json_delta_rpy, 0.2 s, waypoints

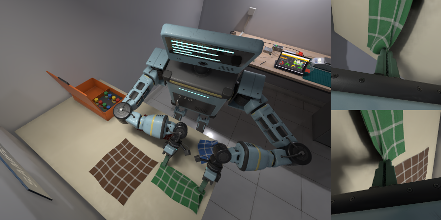R 472 -21 41, 59 -11 -80, 79 -13 60, 3. L 508 191 41, 59 -11 -80, -79 13 -60, 2. Base. Camera 786 70 831, -63 -23 -74, -39 92 6

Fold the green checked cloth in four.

{"right": {"position": {"x": -15.2, "y": 3.0, "z": -5.8}, "rotation": {"roll": -0.7, "pitch": -3.1, "yaw": 0.0}, "grip": 0.00}, "left": {"position": {"x": -14.8, "y": 2.3, "z": -5.2}, "rotation": {"roll": -0.2, "pitch": -3.2, "yaw": 0.2}, "grip": 0.00}}
